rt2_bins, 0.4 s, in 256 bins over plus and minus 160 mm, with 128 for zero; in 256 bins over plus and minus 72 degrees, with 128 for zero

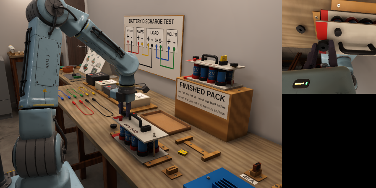R 419 160 104, 0 1 -100, 28 -96 -1, 27. Camera -21 -648 467, 51 81 -29, 85 -53 0

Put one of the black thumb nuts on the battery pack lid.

0 128 125 128 128 129 120 105
